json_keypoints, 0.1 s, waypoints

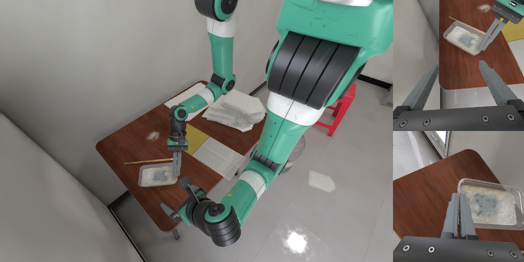R 217 12 782, 24 61 -76, 97 -17 17, 2. L 240 151 886, 34 -63 -69, -88 -48 0, 80. Base. Camera 225 391 1456, -17 -64 -75, -96 28 -2
{"right": {"points": [188.5, -61.7, 872.3, 206.4, 13.4, 779.7, 228.0, 9.6, 783.5]}, "left": {"points": [198.2, 227.0, 969.1, 195.7, 127.3, 885.8, 283.6, 175.0, 885.9]}, "base": [0.0, 0.0, 0.000]}

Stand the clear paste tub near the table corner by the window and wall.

{"right": {"points": [204.8, -76.7, 872.3, 224.0, -1.9, 779.9, 243.4, -5.3, 783.3]}, "left": {"points": [197.9, 227.1, 969.5, 196.1, 127.1, 886.5, 283.6, 175.5, 886.4]}, "base": [-0.4, -0.3, 0.000]}
